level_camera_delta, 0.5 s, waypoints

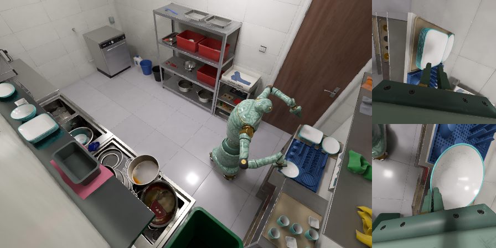R 867 1512 753, 40 92 -1, 91 -40 -13, 2. L 1295 1494 1376, 61 63 -47, 50 -78 -38, 16. Base. Camera 2499, 1 76 65, 100 -1 0

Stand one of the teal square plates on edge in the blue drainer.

R500499500500500500498 L541612473486501482500 B500500500
